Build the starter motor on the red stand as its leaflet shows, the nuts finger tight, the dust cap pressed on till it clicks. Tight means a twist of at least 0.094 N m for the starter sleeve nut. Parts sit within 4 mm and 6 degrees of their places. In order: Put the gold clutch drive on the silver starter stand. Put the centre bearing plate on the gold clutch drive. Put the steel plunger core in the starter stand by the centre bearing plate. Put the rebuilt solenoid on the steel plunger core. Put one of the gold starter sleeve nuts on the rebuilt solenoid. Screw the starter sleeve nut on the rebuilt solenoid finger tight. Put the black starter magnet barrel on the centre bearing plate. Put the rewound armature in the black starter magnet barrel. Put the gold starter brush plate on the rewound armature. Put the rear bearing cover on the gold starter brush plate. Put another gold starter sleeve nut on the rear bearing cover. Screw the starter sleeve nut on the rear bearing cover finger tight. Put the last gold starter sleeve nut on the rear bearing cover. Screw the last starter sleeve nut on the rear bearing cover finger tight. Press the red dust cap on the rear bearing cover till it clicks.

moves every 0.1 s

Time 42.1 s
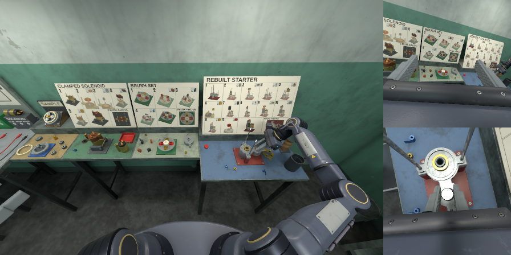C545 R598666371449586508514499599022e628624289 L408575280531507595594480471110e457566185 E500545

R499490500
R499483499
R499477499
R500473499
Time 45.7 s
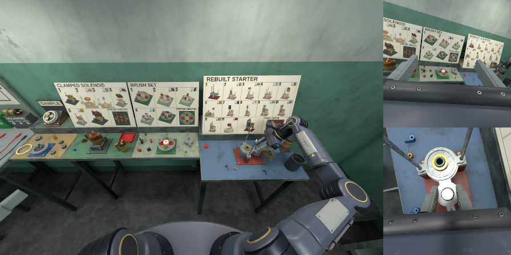C545 R598664371449586506514501599033e628622290 L408574280531507595594480471110e457566185 E500545

R499459500
R500449499500501500500
R501452498500505501500
R503462497500511501500
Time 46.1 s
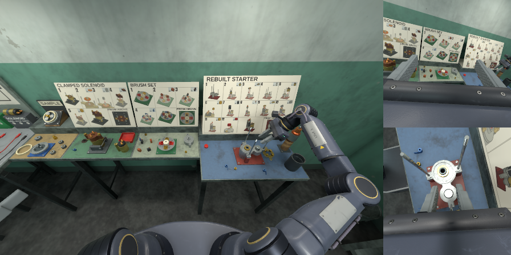C545 R598648371449586507515501599033e628613290 L408574280531507595594480471110e457566185 E500545

R505477496500516501500
R506485497501519501500
R507491497501519501500e510498477
R507491496501520501500e509497479
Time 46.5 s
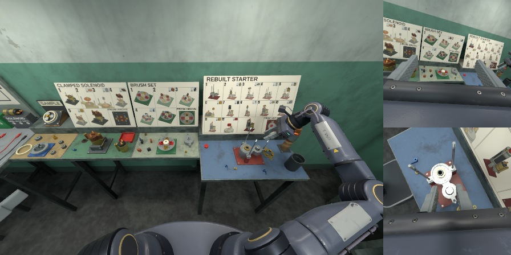C545 R601639370451585521540500592033e631609282 L408575280531507595594480471110e457566185 E500545

R507492496501520501500e508495479
R508492495501520500500e507493479
R509492495501519500500
R509493495500520501500
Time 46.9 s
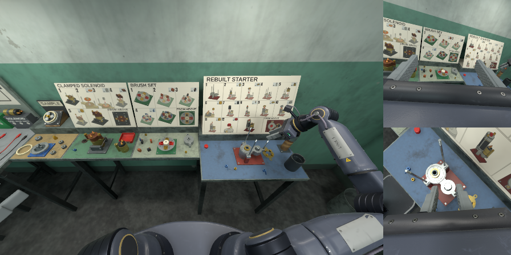C545 R604637368458585533562500579033e634607273 L408575280531507595594480471110e457566185 E500545

R508493495501519501500
R509492495501520500500
R509493494501520500500
R509493494501520501500
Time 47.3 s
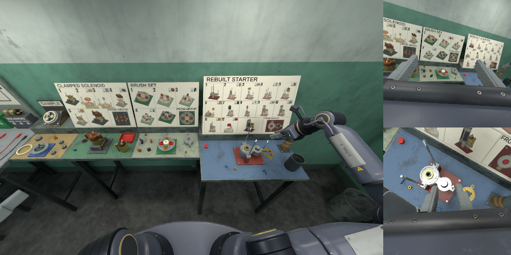C545 R608634366470584545583500556033e635602264 L408575280531507595594480471110e457566185 E500545

R510493494501519501500
R510493494501519500500
R509493494501519500500
R510494494501520500500
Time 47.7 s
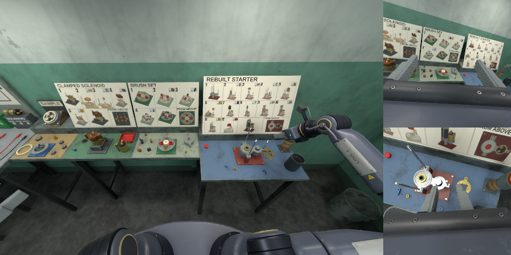C545 R612631364483583553595500531033e635595257 L408575280531507595594480471110e457566185 E500545

R510494494501520500500
R510493493500520500500e495482489
R510493493500520500500e494481491
R510494493501520500500
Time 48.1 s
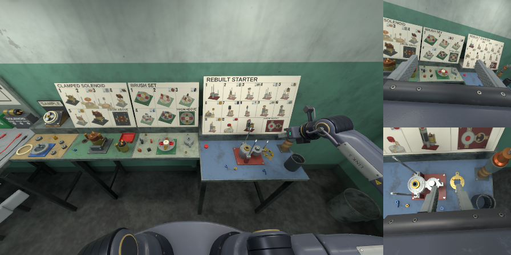C545 R617629361498583556600500503033e632588252 L408575280531507595594480471110e457566185 E500545

R510494493501519500500
R510494492501518500500
R511494492501514500500
R510494492500510500500
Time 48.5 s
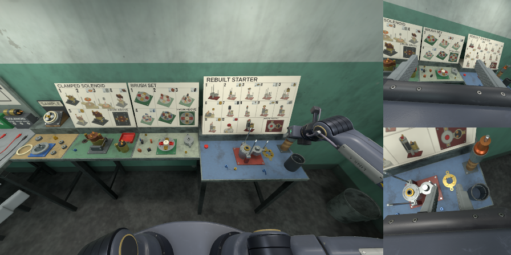C545 R621627358512582556598500478033e629580249 L408575280531507595594480471110e457566185 E500545

R506496495500505500500
R501498498
hold
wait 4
R499500501
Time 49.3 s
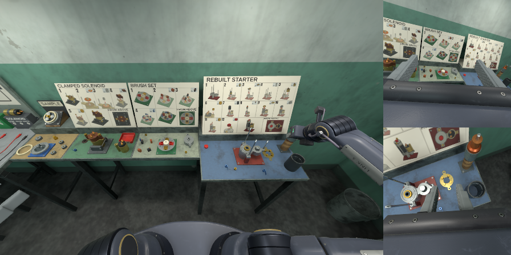C545 R623626356515582556596500474033e628578247 L408575280531507595594480471110e457566185 E500545

hold
hold
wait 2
L497499502500499501500
L494498506500498503500
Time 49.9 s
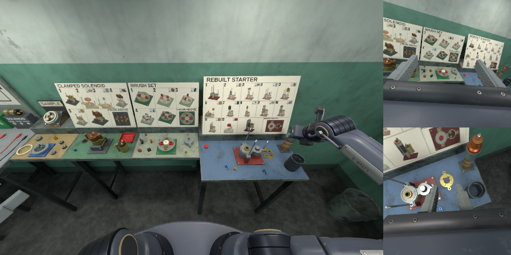C545 R623626357515582556596500474033e628578248 L408575280530507595594480472110e457566185 E500545

L491496510500498506500e496492506
L488494514501497508500e495488509
L484493518501495510500e494486511
L481492522501494512500e493484514
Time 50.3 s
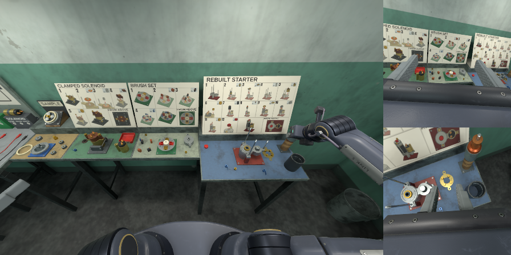C545 R623626357515582556596500474033e628578248 L403573285525509596597490476110e455562188 E500545

L478492526500493515500e491482517
L475491531500493517500e489480520
L473490535500492519500e487478524
L472492539499492521500e486478527
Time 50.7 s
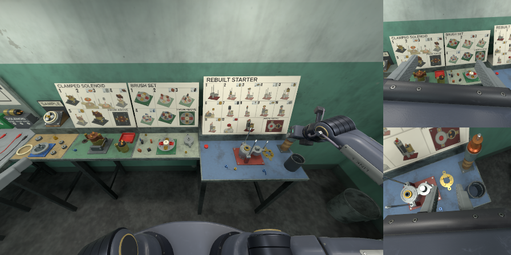C545 R623626357515582556596500474033e628578248 L395570296515513598598510483110e450553196 E500545

L470493544498492523500e484477531
L469495547497492524500e482478535
L468498551496492525500e481479539
L469501554495493526500e480481541
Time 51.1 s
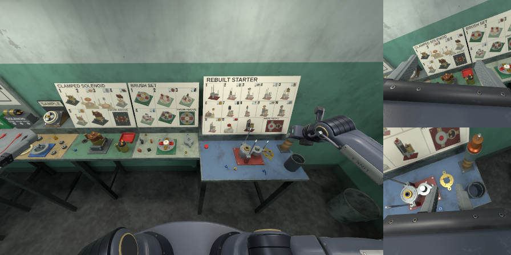C545 R623627357515582556596500474033e628578247 L383567315499519598591542493110e443544211 E500545

L471505557495493527500e479483544
L472508560494493527500e478485547
L474512561492493526500e477489549
L477515564490494526500e475493552
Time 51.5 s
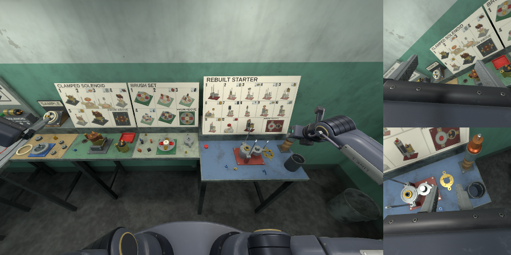C545 R623626357515582556596500474033e628578247 L371570342480524595566575495110e434538230 E500545

L480519565489494525500e474497553
L484523565489494524500
L489528564488494522500
L494534560486495519500e474511555
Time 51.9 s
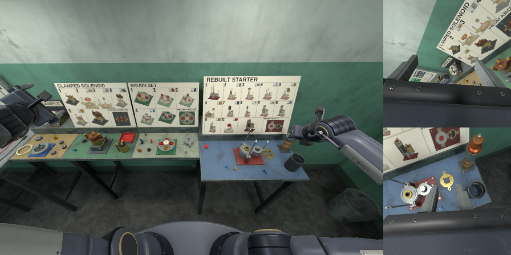C545 R623626357515582556596500474033e628578247 L364580369464529589539591485110e424538253 E500545

L497540555484495515500e474517553
L498546549482495512500e472522552
L501550541481495507500e474525548
L501556532479494502500e474530546
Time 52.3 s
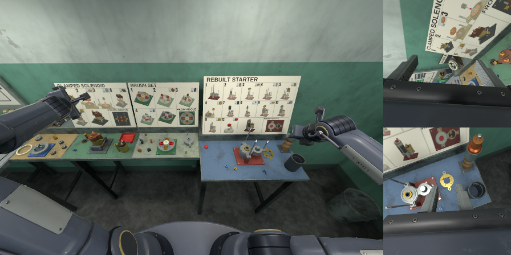C546 R623626356515582556596500474033e628578247 L364598389453543577524590465110e413546273 E500545

L502560521477494496500e475533542
L504561510475494491500e475535536
L507558500476496486500e477535529
L512553492478498481500e478535522
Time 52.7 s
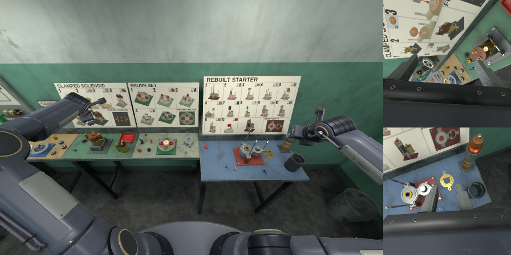C546 R623627356515582556596500474033e628578247 L366623395454571554537570439110e403561288 E500545

L517546488480501478500e480533518
L522540486481504475500e480533514
L525533486484506473500e481533512
L526524486488508473500
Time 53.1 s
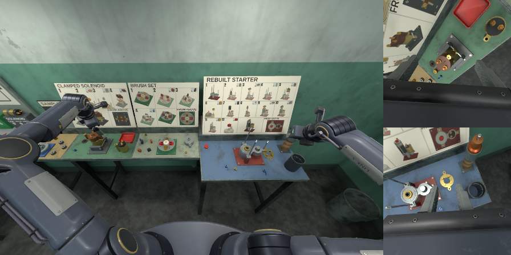C546 R623627356515582556596500474033e628578247 L373639391479591535551540424110e395574294 E500545

L526517486491510474500
L524509488494510475500
L522504490497510477500
L518501490499509479500
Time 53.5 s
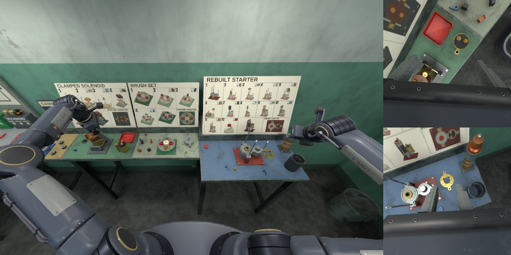C546 R623627356515582556596500474033e628578247 L383645386518596523549512414110e390584296 E500545

L515498491500508482500
L511496492501507485500
L509496495502506489500
L505497496501504493500
